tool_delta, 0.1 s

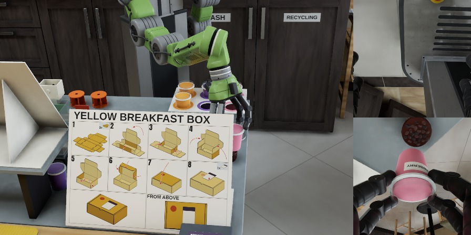R 126 696 1143, 20 94 -29, 83 0 56, 37, tips 19 -26 146, 18 27 146, -18 28 146, -18 -27 146. L 136 1136 1927, -14 97 21, -83 0 -56, 126, tips 18 74 147, 18 -74 147, -18 -74 147, -18 74 147. Base. Camera 1604, -3 50 87, 100 5 0

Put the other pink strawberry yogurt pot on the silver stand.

R522540468501501503485t500512497i500483495m500483495r500517495 L500500500500500500500 B500500500
